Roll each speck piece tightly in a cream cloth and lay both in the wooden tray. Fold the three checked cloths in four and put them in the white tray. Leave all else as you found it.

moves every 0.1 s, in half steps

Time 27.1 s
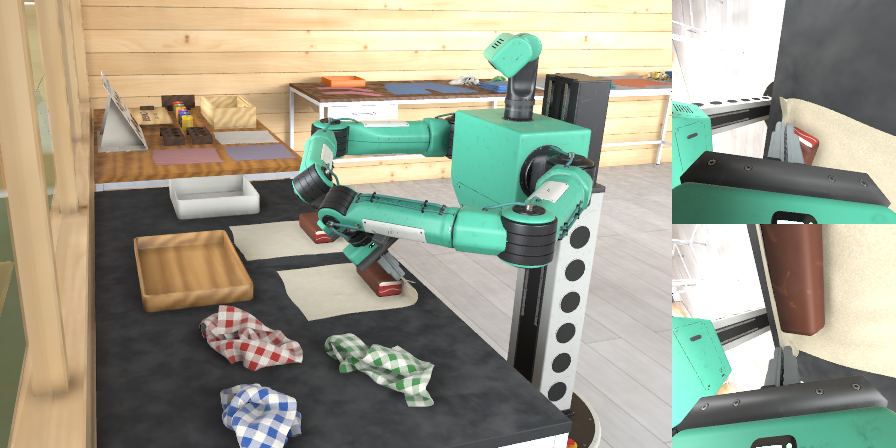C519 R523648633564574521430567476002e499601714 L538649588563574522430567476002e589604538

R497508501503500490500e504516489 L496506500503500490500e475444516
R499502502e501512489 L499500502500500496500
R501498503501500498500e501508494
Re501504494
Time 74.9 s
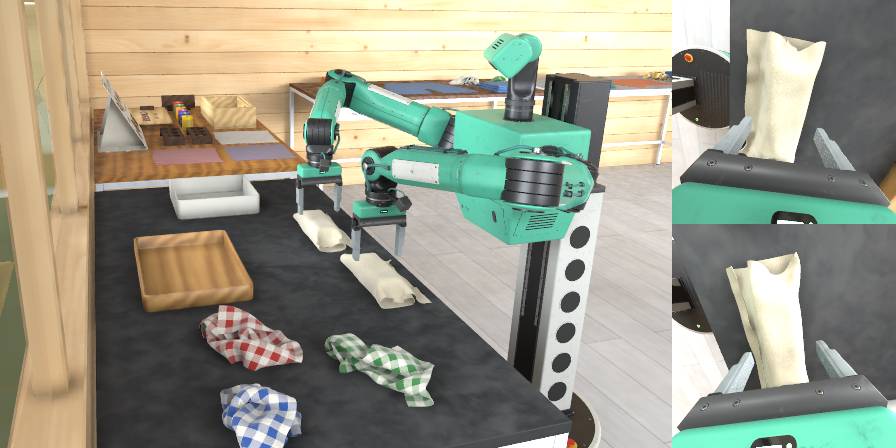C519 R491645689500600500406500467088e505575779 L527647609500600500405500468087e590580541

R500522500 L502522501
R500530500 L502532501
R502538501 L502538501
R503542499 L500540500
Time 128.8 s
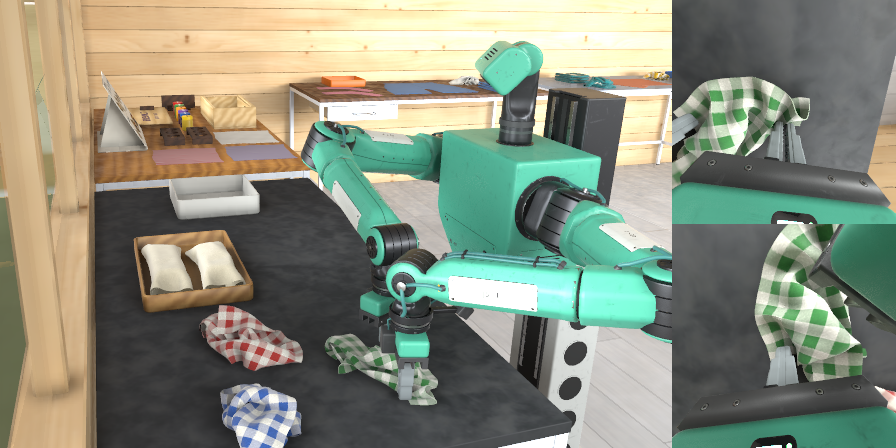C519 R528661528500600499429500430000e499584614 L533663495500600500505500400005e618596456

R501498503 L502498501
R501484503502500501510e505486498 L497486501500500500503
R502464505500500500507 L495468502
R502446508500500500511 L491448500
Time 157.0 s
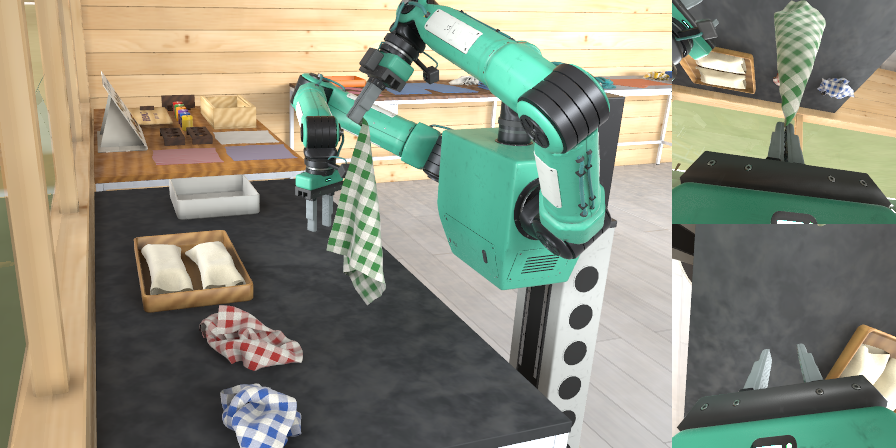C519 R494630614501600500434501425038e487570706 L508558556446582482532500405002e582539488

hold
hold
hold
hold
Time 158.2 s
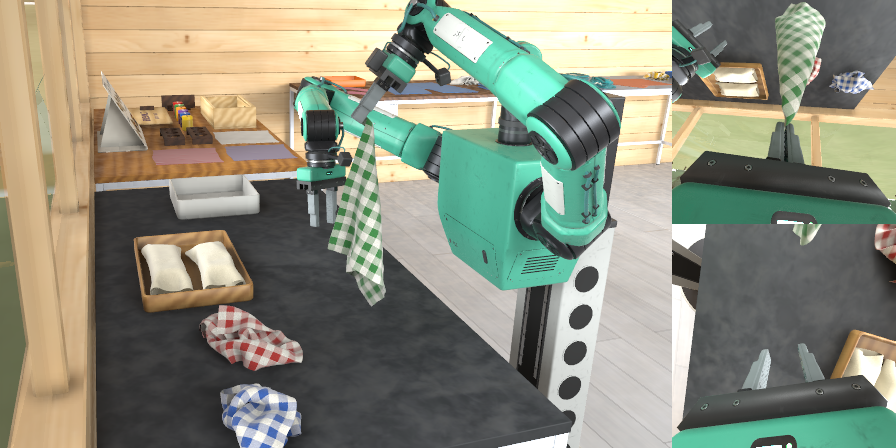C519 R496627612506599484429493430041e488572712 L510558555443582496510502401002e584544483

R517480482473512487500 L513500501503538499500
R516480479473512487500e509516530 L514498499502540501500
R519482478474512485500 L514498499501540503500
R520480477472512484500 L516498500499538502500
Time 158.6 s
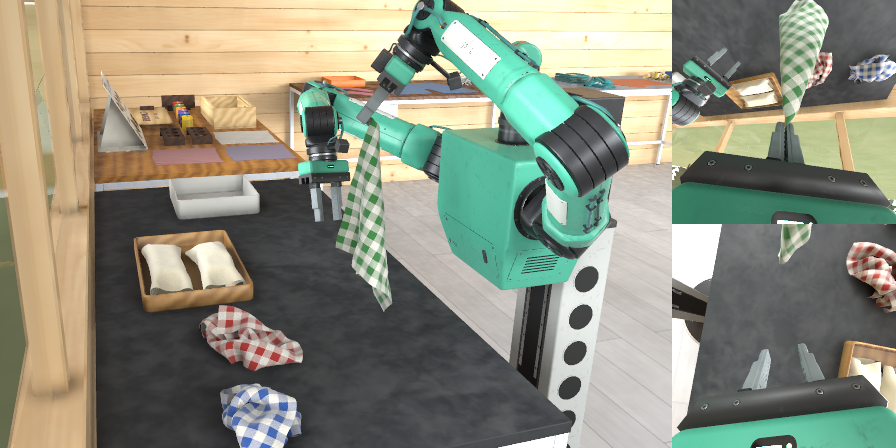C519 R500623607513593465422487439041e490576719 L513558555444582513482503402002e586551476

R520482477472512484500 L513498501497538501500e506528481
R520482477472512484500 L512498502497538501500
R521482475472512484500 L513498501496538503500
R519482474473512483503 L514498499496538503500
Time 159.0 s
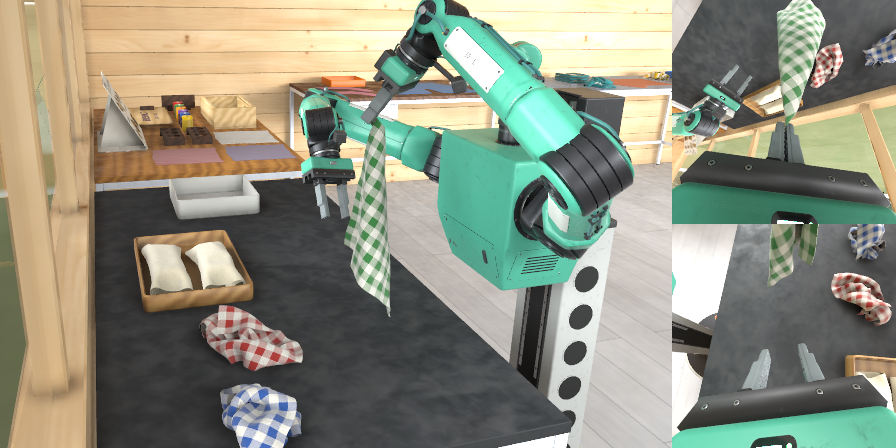C519 R503619602518582446415485449044e491581724 L515558555448581526456500410002e587557473

R520484472473510483500 L514498499496540503500
R523484471473510483500 L513500501497540501500
R524484470472510480500 L512500500497538501500
R522484469472510480500e499522506 L513498501497538501500e492518493
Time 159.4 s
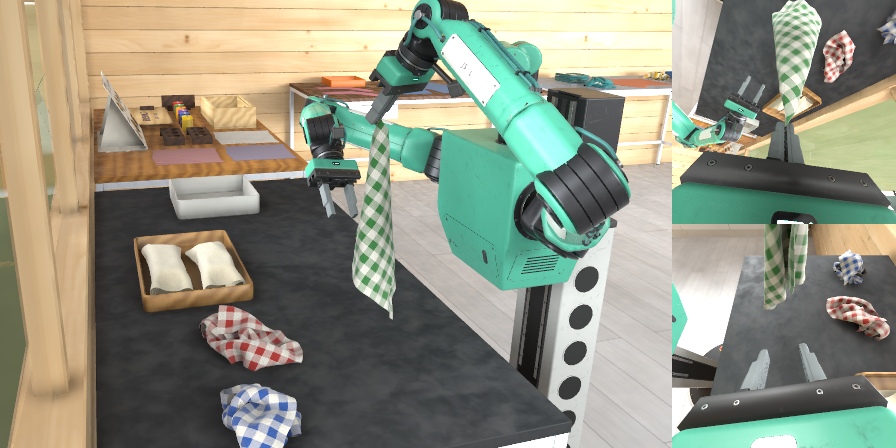C519 R507616596524567430410488458044e492587727 L517558555456582537433498426002e586563470

R523484467474508481500 L513498501498540499500e491516495
R524484465474508481500 L516498500499540497500
R522486464474506481500 L514498499501538498500
R522486464475506479500 L513498501501538498500
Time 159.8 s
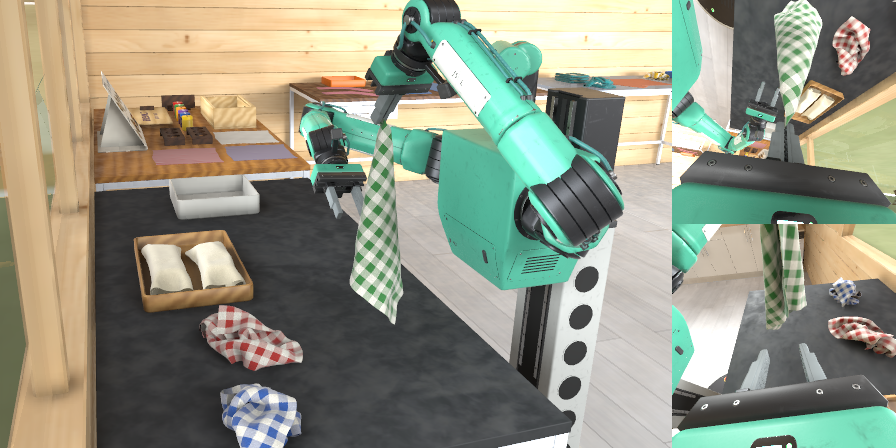C519 R511613588528549418407494464044e491592726 L520558555469582548415498448002e584566469

R523488467477506480500 L512498502501536498500
R522490469479504484500 L512500502501532498500
R517492477485502489500 L509498500501524498500
R511494485490502492500 L507498499501516498500
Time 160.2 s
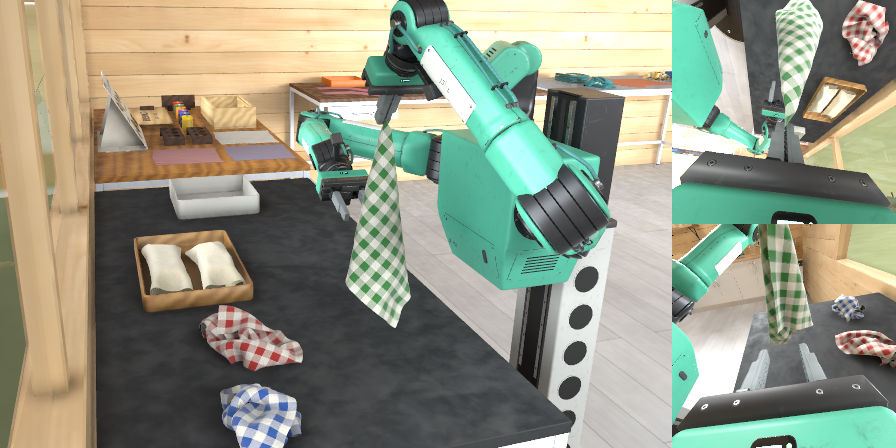C519 R515612582530536412405499467044e489596723 L522558555481582554406500466002e580570469

hold
R504498500
hold
hold
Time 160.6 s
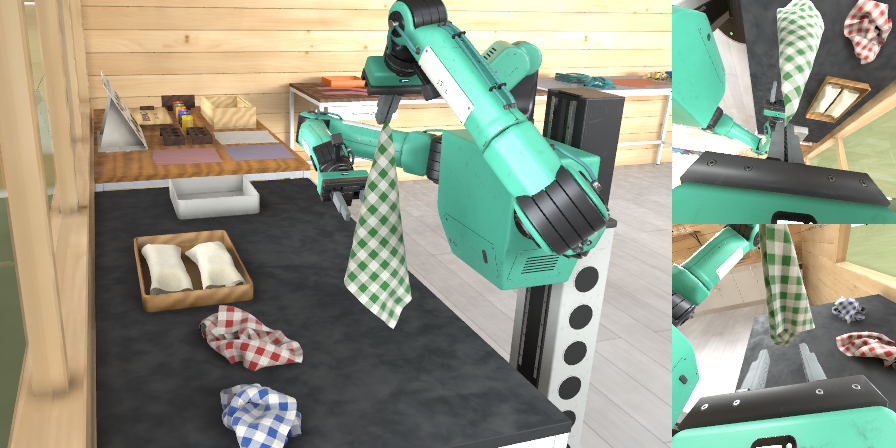C519 R515612582530534411405500468044e488597723 L522558555482582554405500468002e579570469

hold
hold
R503500499
hold
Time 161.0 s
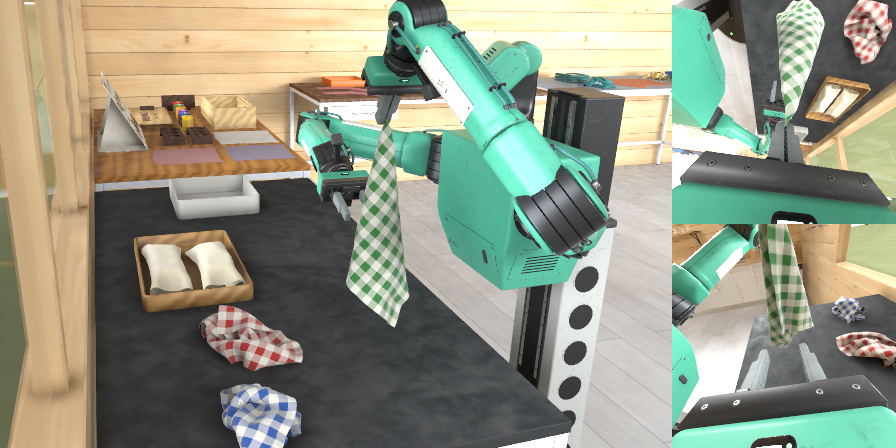C519 R515612582530534411405500468044e488597723 L522558555482582554405500468002e579570469

R503500499
hold
hold
hold
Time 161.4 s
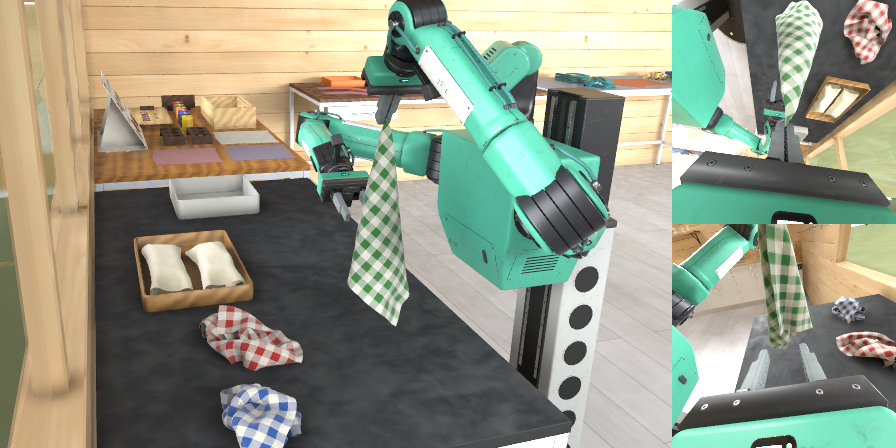C519 R515612582530534411405500468044e488597723 L522558555482582554405500468002e579570469

hold
hold
hold
hold
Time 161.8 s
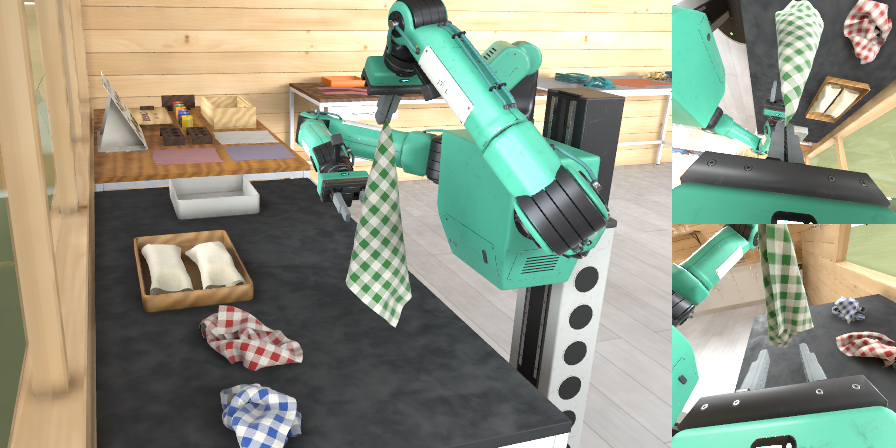C519 R515612582530534411405500468044e488597723 L522558555482582554405500468002e579570469

hold
hold
hold
hold
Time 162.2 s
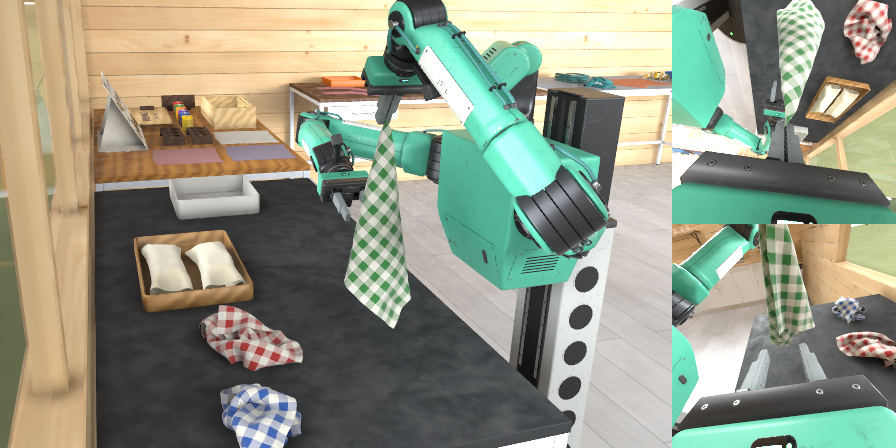C519 R515612582530534411405500468044e488597723 L522558555482582554405500468002e579570469

hold
hold
hold
hold
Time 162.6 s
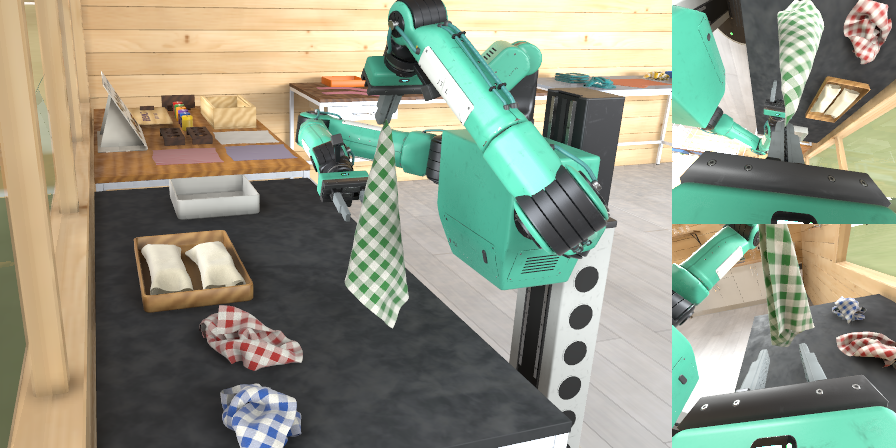C519 R515612582530534411405500468044e488597723 L522558555482582554405500468002e579570469

hold
hold
hold
hold
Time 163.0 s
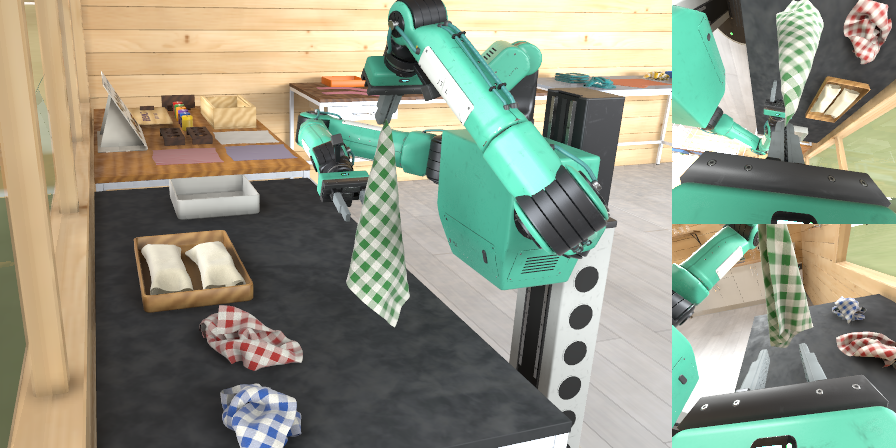C519 R515612582530534411405500468044e488597723 L522558555482582554405500468002e579570469

hold
hold
hold
R507500495498504499500
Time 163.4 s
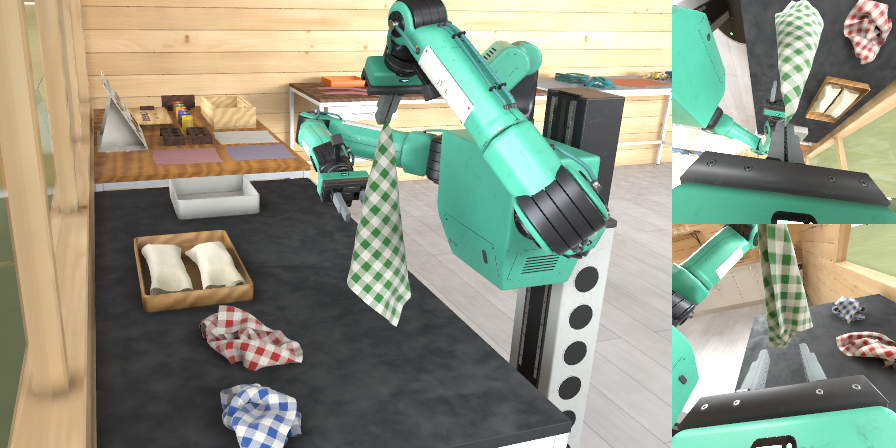C519 R515612582530534411405500468044e488597723 L522558555482582554405500468002e579570469

R510502490496506500500
R511500492e496502491
Re495536497
Re495552497
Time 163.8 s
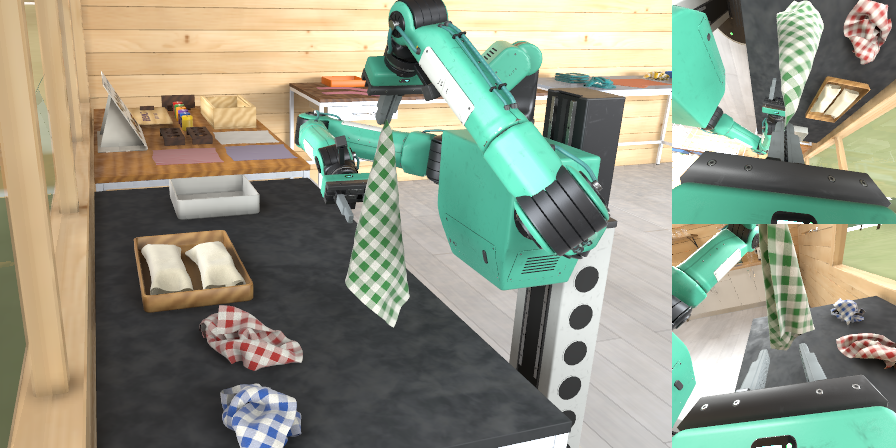C519 R517612580528533410404500470044e488597722 L522558555482582554405500468002e579570469

Re494554494
Re495554493 Le497500501
Re497558494
R505502496498502499494e497548485
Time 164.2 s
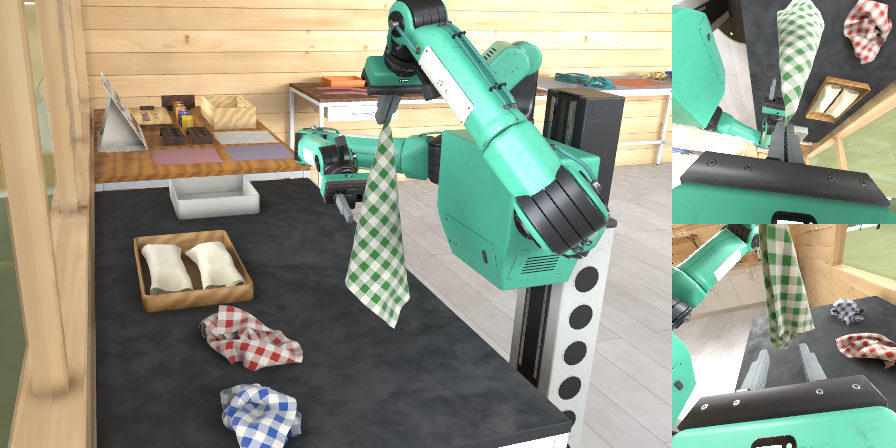C519 R516612580528533410404500471041e487608721 L522558555482582554405500468002e579570469

R516508479494510499500e490524481
R529512464490516497495
R537514454490514497500
R533514450492510498500
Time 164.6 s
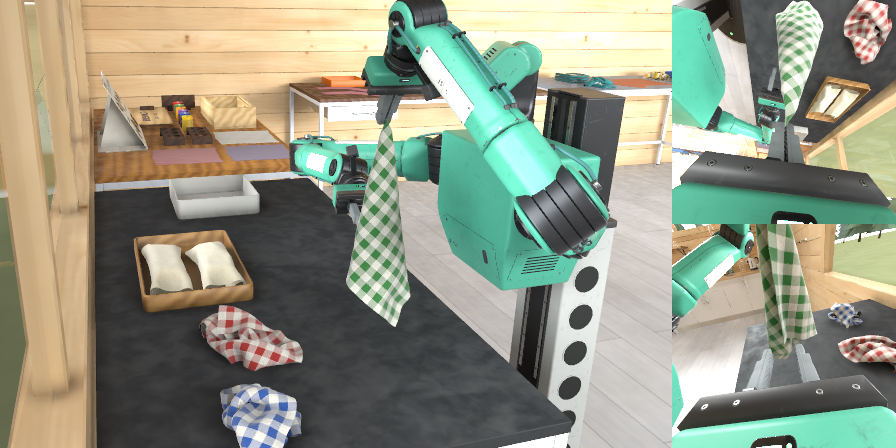C519 R522615572520527406402500479033e484613714 L522558555482582554405500468002e579570469

R524514449
R516512454497504501497e486538439
R511508460
R507506467
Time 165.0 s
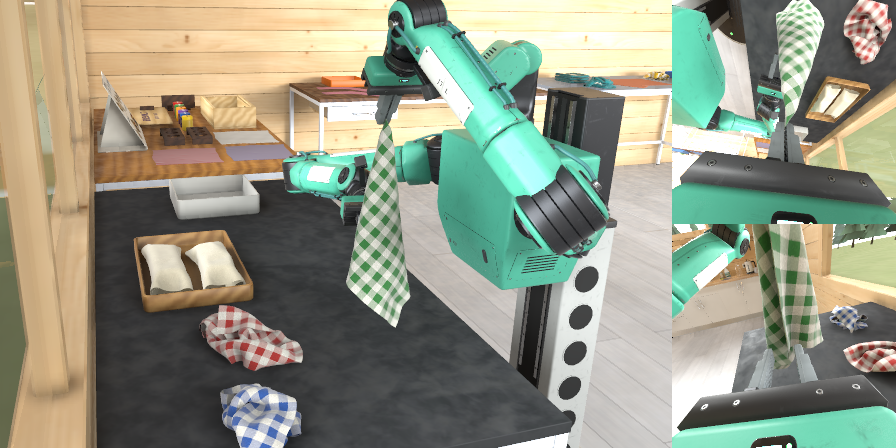C519 R525618563518526405402500481030e481622700 L522558555482582554405500468002e579570469

R503504479
R501502489
R501500498
hold
hold
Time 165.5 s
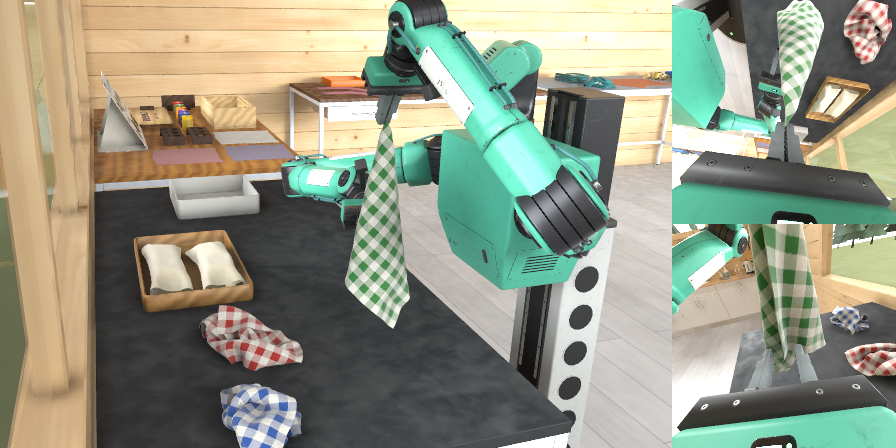C519 R524619561518526405402500482030e480624697 L522558555482582554405500468002e579570469

R502498501500500500470
hold
hold
hold
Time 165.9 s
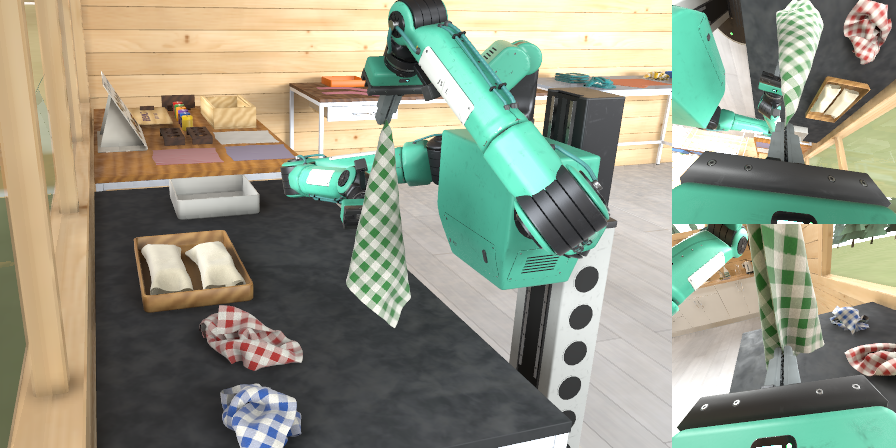C519 R524619560518526405402500482002e480624696 L522558555482582554405500468002e579570469

hold
hold
hold
hold
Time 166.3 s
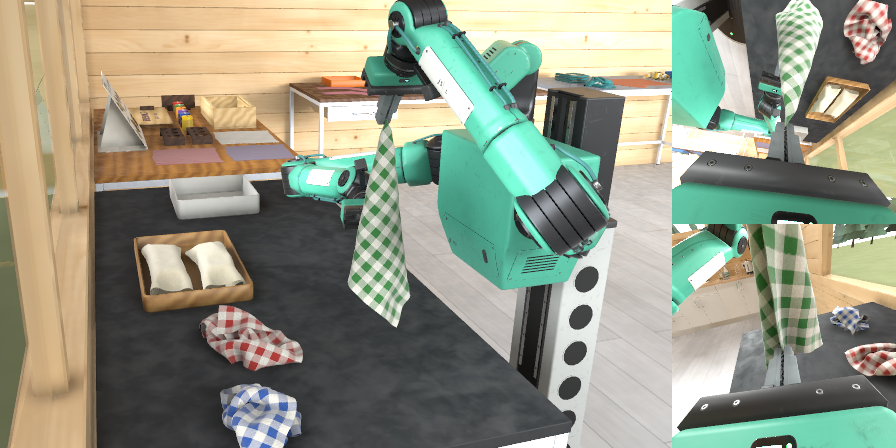C519 R524619560518526405402500482002e480624696 L522558555482582554405500468002e579570469

hold
hold
R500498512503500502500 L503500504
R498498524508500502500 L504504505499500502500
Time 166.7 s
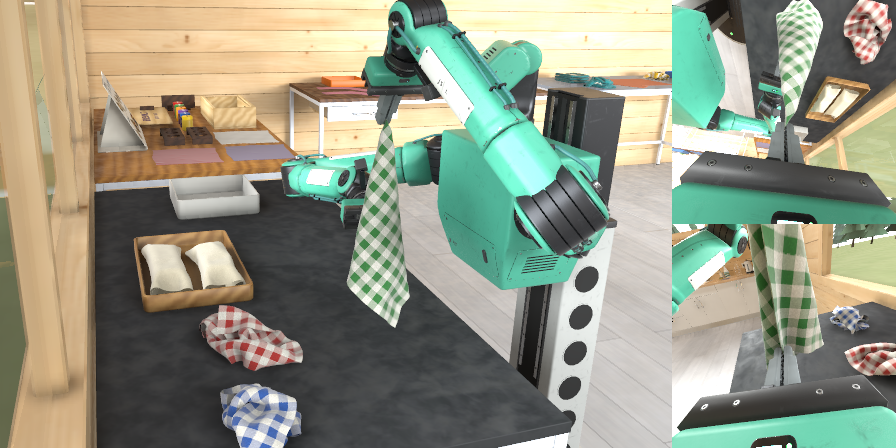C519 R524619561518527405402500482002e480623697 L522558555482582554405500468002e579570469

R492498544515500506500 L508510507496500503500
R487496561522500510500 L510514508495500502500
R484492574530502512500e511398566 L510516510492500502500
R484486578533502514500e518400563 L510518510492498502500e496500503
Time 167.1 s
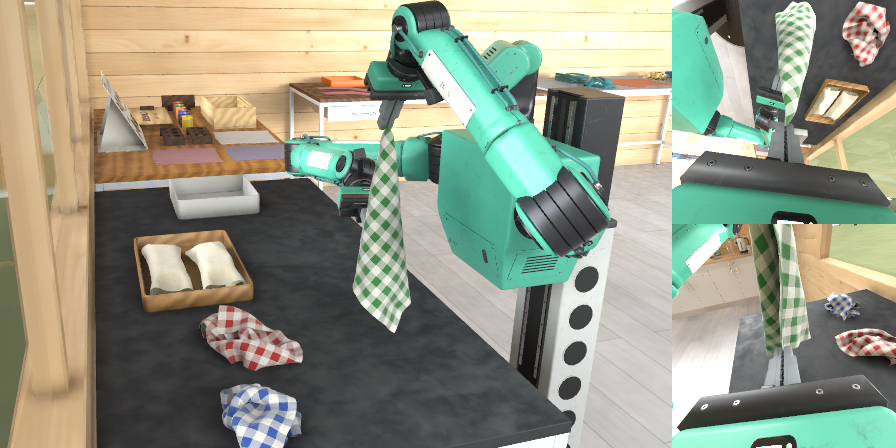C519 R522618572515541410402497482002e481609708 L523561556481584551405498468002e580570469

R482480577535500515500 L513518510492498502500e507496499
R483476575536500513500 L511520509494498503500e510496499
R483470571534500512500 L511520509494500503500
R485468567533500514500 L511520509492500502500
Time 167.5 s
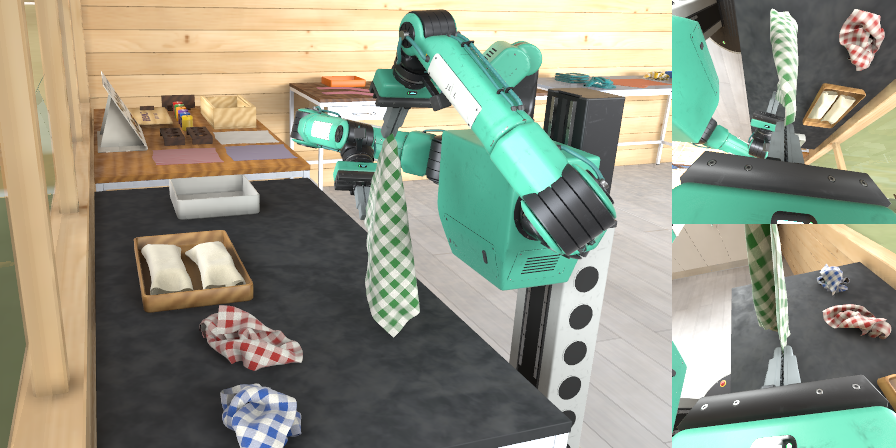C519 R518613588510563423402492481002e486593719 L525566558478586547406494466002e581570469

R487466564533500514500 L513520510492500502500
R488462562535500515500 L513520510492498502500
R490460559536500513500 L513520510492498502500
R490458554536500513500 L511520509
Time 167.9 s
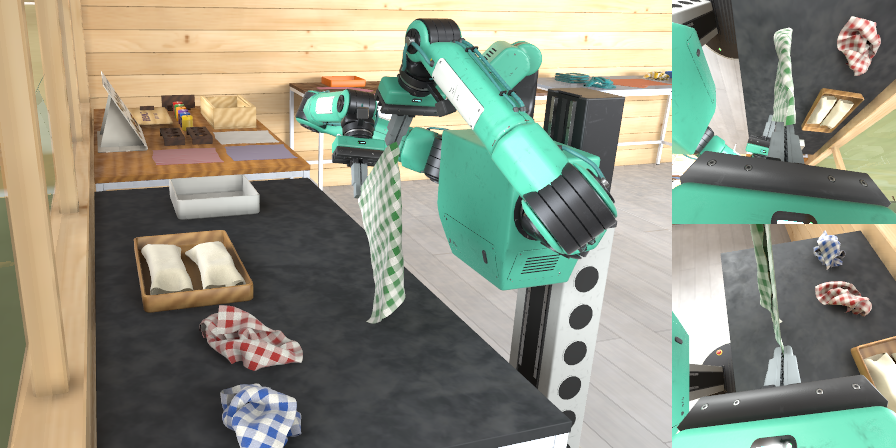C519 R515606601503580440403488479002e490582722 L527570559476588542406491466002e582569469

R491454550536500513500 L511520509494500503500
R493450546533500514500e512438482 L512520507492498502500
R493448542533500514500 L511518509492498502500
R495446538534500512500 L513518510492498502500
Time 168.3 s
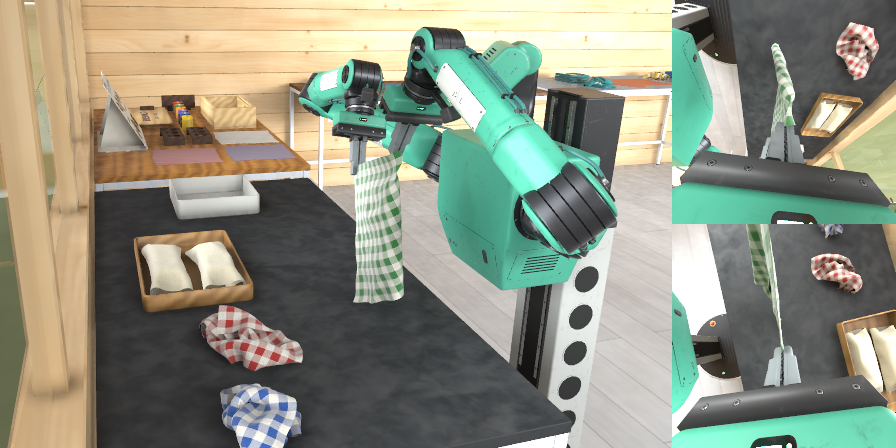C519 R514596611495592461404484475002e493570719 L529575561475589537407488465002e582569469

R499444531536500513500 L511520509492500502500
R501444523536500513500 L512520507492500502500
R504446518533498511500 L510518506494498503500
R503452515528498511500 L510514506494498503500
